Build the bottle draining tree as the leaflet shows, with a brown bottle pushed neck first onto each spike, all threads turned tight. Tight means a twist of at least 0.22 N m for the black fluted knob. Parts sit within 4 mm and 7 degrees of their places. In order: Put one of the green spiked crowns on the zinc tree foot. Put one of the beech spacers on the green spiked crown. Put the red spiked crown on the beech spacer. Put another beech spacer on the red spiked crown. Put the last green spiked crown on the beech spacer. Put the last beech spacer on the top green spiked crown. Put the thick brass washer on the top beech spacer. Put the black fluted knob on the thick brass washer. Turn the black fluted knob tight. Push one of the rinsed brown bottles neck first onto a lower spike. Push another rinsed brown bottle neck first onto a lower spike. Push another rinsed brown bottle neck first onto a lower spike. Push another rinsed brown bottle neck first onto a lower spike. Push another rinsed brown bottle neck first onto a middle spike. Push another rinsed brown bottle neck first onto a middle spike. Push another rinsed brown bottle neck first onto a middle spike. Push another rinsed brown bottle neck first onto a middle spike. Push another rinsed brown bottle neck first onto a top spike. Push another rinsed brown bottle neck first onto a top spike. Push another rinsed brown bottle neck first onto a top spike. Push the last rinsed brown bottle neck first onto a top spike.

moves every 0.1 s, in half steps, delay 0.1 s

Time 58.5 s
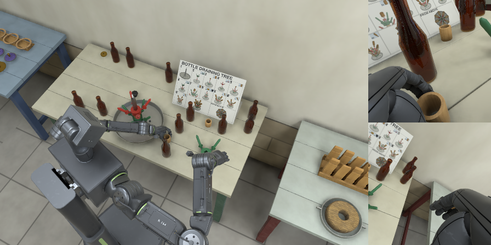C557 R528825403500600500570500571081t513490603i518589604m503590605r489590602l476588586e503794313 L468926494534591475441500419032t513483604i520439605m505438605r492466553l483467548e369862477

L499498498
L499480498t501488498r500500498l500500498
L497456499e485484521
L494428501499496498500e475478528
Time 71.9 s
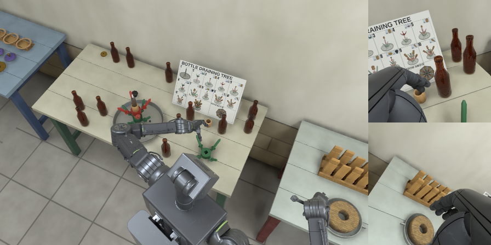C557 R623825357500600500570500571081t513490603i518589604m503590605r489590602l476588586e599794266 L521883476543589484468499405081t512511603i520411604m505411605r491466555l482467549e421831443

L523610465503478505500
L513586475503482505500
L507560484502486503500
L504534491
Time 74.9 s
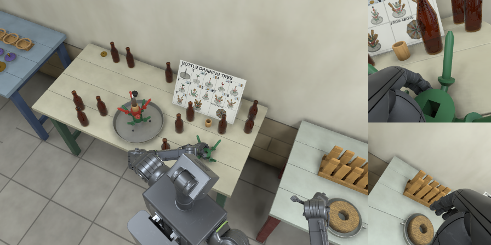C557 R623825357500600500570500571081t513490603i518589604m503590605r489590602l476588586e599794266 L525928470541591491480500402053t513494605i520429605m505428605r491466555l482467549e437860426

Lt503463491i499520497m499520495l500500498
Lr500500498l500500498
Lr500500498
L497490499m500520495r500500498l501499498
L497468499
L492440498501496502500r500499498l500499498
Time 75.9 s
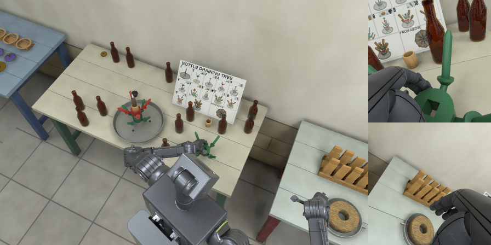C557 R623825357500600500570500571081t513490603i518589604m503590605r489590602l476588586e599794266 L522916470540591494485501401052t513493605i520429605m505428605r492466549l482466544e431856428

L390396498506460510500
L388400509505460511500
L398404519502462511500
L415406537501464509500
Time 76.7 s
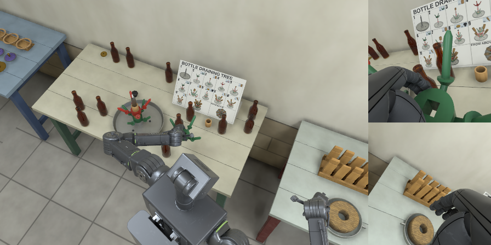C557 R623825357500600500570500571081t513490603i518589604m503590605r489590602l476588586e599794266 L493883478531594512525504403052t513493605i520429605m505428605r492465547l482465543e412831435

L436408613499482494500e478394521
L426416608500488493500e471456488
L410424601499494491500e466518457
L386432590502496492500e465550440
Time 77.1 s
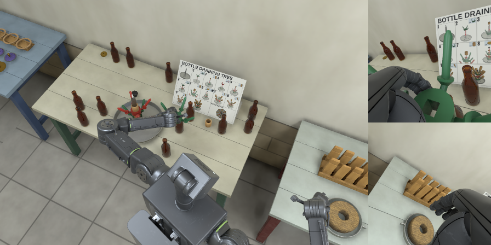C557 R623825357500600500570500571081t513490603i518589604m503590605r489590602l476588586e599794266 L483868497532594515536503407052t513493605i520429605m505428605r492465547l482465543e408816438

L363442579e464550435
L351450567501498494500e469542439
L348458562501500494500e476530451
L347462561e484520463
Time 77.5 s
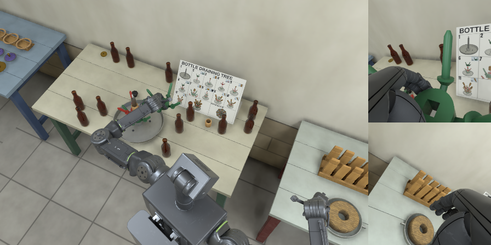C557 R623825357500600500570500571081t513490603i518589604m503590605r489590602l476588586e599794266 L464857511536592515537501407052t513493605i520429605m505428605r492465547l482465543e403823429

L348466560502502496500e489506479
L354470556
L365476552502502496500
L388486544
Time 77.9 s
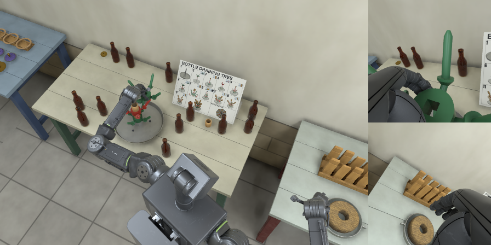C557 R623825357500600500570500571081t513490603i518589604m503590605r489590602l476588586e599794266 L439851521539591514536500407052t513493605i520429605m505428605r492465547l482465543e401825424

L416502531502502499500
L443518522
L468530513
L484532505
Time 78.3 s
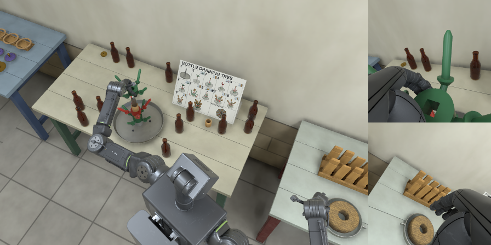C557 R623825357500600500570500571081t513490603i518589604m503590605r489590602l476588586e599794266 L423850527540590514534499406052t513493605i520429605m505428605r492465547l482465543e401824426

hold
hold
hold
hold
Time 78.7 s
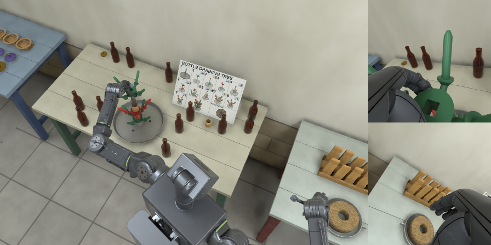C557 R623825357500600500570500571081t513490603i518589604m503590605r489590602l476588586e599794266 L421854528540591514534500406052t513493605i520429605m505428605r492465547l482465543e401825426

hold
L501504497
L501510497499500503500
L500514496
L501514497
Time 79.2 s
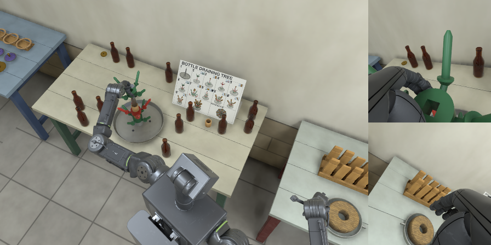C557 R623825357500600500570500571081t513490603i518589604m503590605r489590602l476588586e599794266 L422855528539591514534500406052t513493605i520429605m505428605r492465547l482465543e401825426

L501514497498500501500
L501514497e497494499
L499516498
L499516498
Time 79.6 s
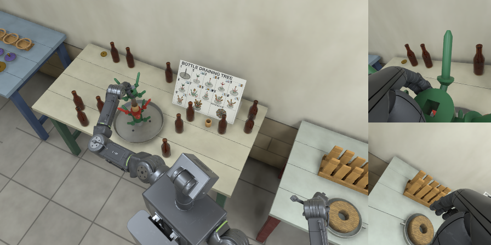C557 R623825357500600500570500571081t513490603i518589604m503590605r489590602l476588586e599794266 L422857528539591514534499406052t513493605i520429605m505428605r492465547l482465543e401826425

L499516498
L499514498
L499514498
L499514498i497520497m500520496r500499499
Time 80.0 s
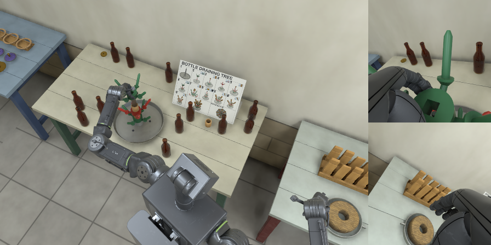C557 R623825357500600500570500571081t513490603i518589604m503590605r489590602l476588586e599794266 L422860528538591513534499406052t513493605i520429605m505428605r492465547l482465543e401826425

L501516497
L501516497
L499516498
L499514498
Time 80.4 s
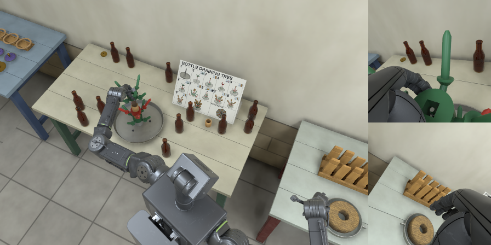C557 R623825357500600500570500571081t513490603i518589604m503590605r489590602l476588586e599794266 L422862528538591513534499406052t513493605i519429605m505428605r492464547l482465543e402826425

L499514498
L499514498
L499516498
L500514500
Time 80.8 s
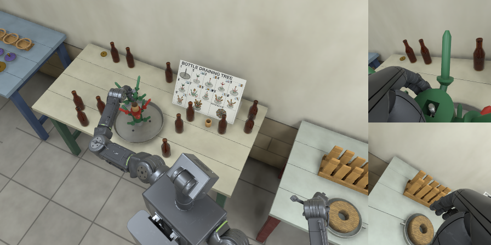C557 R623825357500600500570500571081t513490603i518589604m503590605r489590602l476588586e599794266 L421865528538591513534499406052t513493605i519429605m505428605r492464547l482465543e402827425

hold
hold
hold
L501524497
L501548497
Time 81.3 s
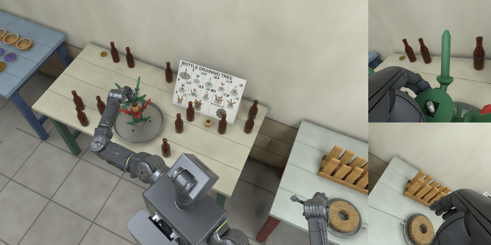C557 R623825357500600500570500571081t513490603i518589604m503590605r489590602l476588586e599794266 L422866528538591513534499406052t513493605i519430605m505428605r492464547l482465543e402827425

L499568498
L499572498500498500500t501463491
L499560498500494500500
L499546498500490500500e506510499
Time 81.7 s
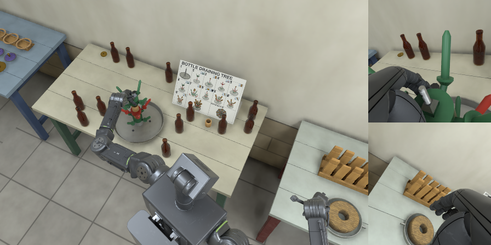C557 R623825357500600500570500571081t513490603i518589604m503590605r489590602l476588586e599794266 L422875528539591513535499406052t513493605i519430605m505428605r492464547l482465543e403830425

L499526498502490499500e502504499
hold
hold
hold
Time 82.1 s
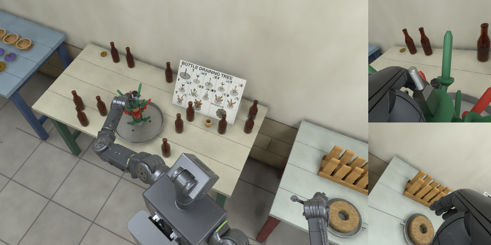C557 R623825357500600500570500571081t513490603i518589604m503590605r489590602l476588586e599794266 L422881528538591516539500408052t512493605i519430605m505428605r492464547l482465543e404831425

hold
Lt501471495i499515499m500515497
Lt500490500i500505500m500505500
L499500498t500501500i500499500m500499500
Lt500501500m500499500
L499498498t500501500i499498500m500498500
L499494498t500502500i499498500m500498500
L499480498t500506500i500495500m500495500r500501501l500501501
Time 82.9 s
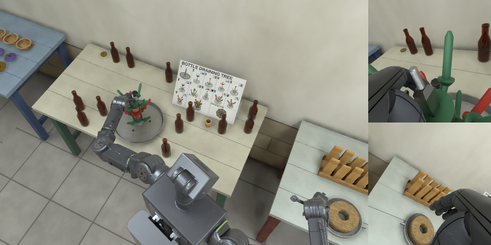C557 R623825357500600500570500571081t513490603i518589604m503590605r489590602l476588586e599794266 L422881528538591516539500408057t512496605i519428605m505426606r492464547l482465543e404831425

L498464497t500509499i500490500m500490500r500503503l500500502
L489442493t500512498i501486499m500486499r500501505l500501503
L478428488t500510498i501489499r500501504l501502505
L473424486500502500500i501493499
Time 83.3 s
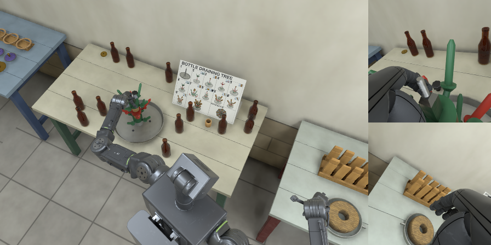C557 R623825357500600500570500571081t513490603i518589604m503590605r489590602l476588586e599794266 L421876527538591516540500408075t512504604i519417605m505417606r492466549l481465545e403830424

L476432484499506498500m500498500r500499503l500500502
L497444488497512495500r500499503l500500502
L522456491496518490500
L561462495496528486500
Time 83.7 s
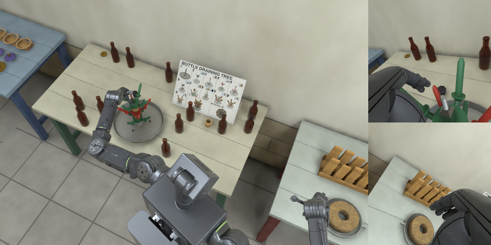C557 R623825357500600500570500571081t513490603i518589604m503590605r489590602l476588586e599794266 L417864525539591515537499407081t512511603i520411604m505410605r492466553l482466549e401828422

L592468497496534482500r500501501
L620478496497536483500e511484529
L637490492498532485500
L648504488501526490500
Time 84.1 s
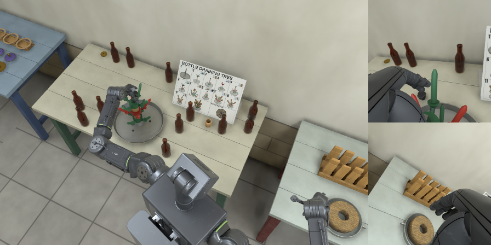C557 R623825357500600500570500571081t513490603i518589604m503590605r489590602l476588586e599794266 L431858524548587505521494402081t512511603i520411604m505411605r492466555l482467550e402826425

L650518484502520496500
L644540478504514502500
L633558475507508507500
L612572472507502512500e516480530
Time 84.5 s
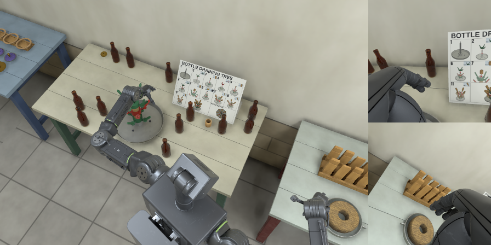C557 R623825357500600500570500571081t513490603i518589604m503590605r489590602l476588586e599794266 L455860522551586499508494400081t512511603i520411604m505411605r492466555l482467550e404824430

L591574472507498515500
L563564477506496513500
L542548483505496508500
L521530489
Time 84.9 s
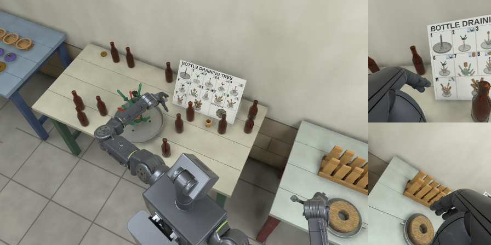C557 R623825357500600500570500571081t513490603i518589604m503590605r489590602l476588586e599794266 L471871518544590502508499400081t512511603i520411605m505411605r492466555l482467550e407822435

L510516494501498502500
hold
hold
hold
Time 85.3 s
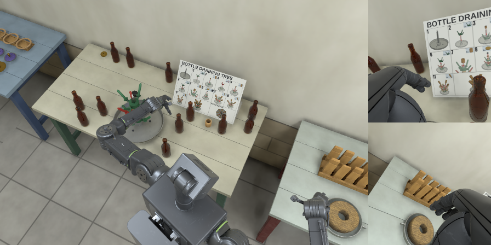C557 R623825357500600500570500571081t513490603i518589604m503590605r489590602l476588586e599794266 L473875517542591504510500400081t512511603i520411605m505411605r492466555l482467550e408823436

hold
B502499500
B510493501
B522484501
B534476501
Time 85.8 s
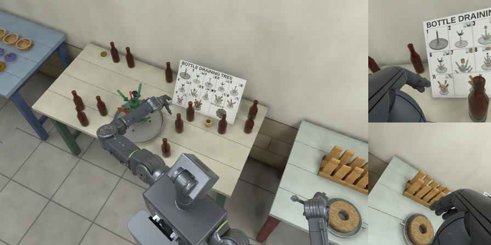C557 R624824357500600500570500571081t513490603i518589604m503590605r489590602l476588586e601794266 L474875517542591504510500400081t512511603i520411605m505411605r492466555l482467550e410823436

B542470502
B545467502
B545468502
B540472502
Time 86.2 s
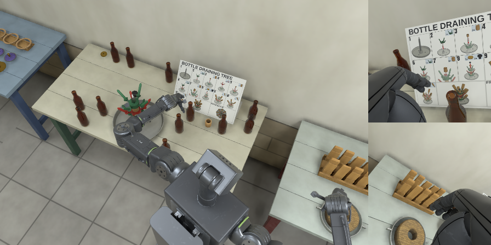C557 R646825362500600500570500572081t513490603i518589604m503590605r489590602l476588586e621794270 L495875521542591504510500401081t512511603i520411605m505411605r492466555l482467550e430823439

B531478502
B519486501
hold
L491500496
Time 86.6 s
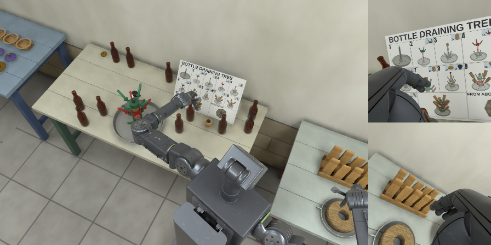C557 R663825366499600500569501572081t513490603i518589604m503590605r489590602l476588586e638795274 L511875524541591504511500401081t512511603i520411605m505411605r492466555l482467550e446823442

hold
hold
hold
hold
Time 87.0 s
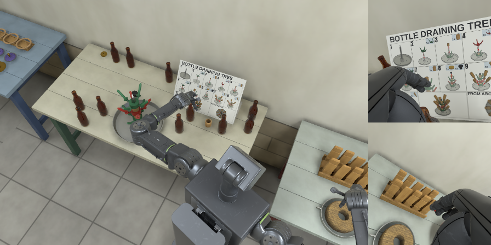C557 R661824365500600500569500572081t513490603i518589604m503590605r489590602l476588586e638794274 L510875524542591504511500401081t512511603i520411605m505411605r492466555l482467550e446823442

hold
hold
hold
hold
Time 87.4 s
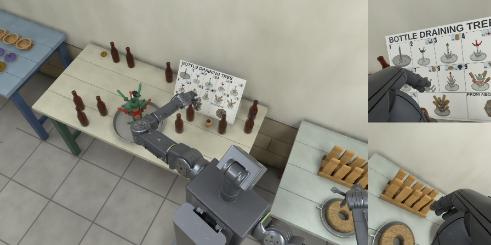C557 R662825365500600500569500572081t513490603i518589604m503590605r489590602l476588586e638794274 L510875524542591504511500401081t512511603i520411605m505411605r492466555l482467550e446823442

hold
hold
hold
hold
hold
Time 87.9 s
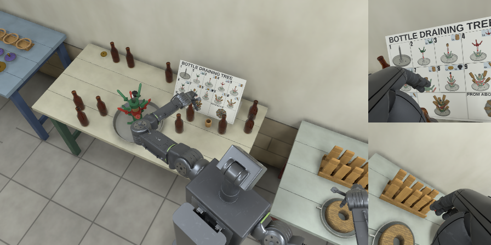C557 R662825365500600500569500572081t513490603i518589604m503590605r489590602l476588586e638794274 L511875524542591504511500401081t512511603i520411605m505411605r492466555l482467550e446823442

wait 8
L512516497
L527534497500502500500
L549558495
L567574494500504500500
L576588493
